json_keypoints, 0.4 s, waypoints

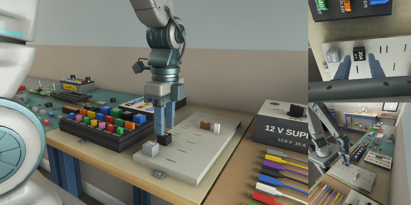R 411 -36 63, 0 -1 -100, 100 1 0, 37. Base. Camera -12 -294 275, 79 54 -29, 57 -82 0
{"arm": {"points": [411.0, -35.4, 183.1, 383.1, -36.3, 63.0, 439.7, -35.9, 63.1]}, "base": [0.0, 0.0, 0.000]}

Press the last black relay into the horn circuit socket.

{"arm": {"points": [410.8, -34.9, 172.1, 382.8, -35.8, 52.0, 439.5, -35.4, 52.2]}}
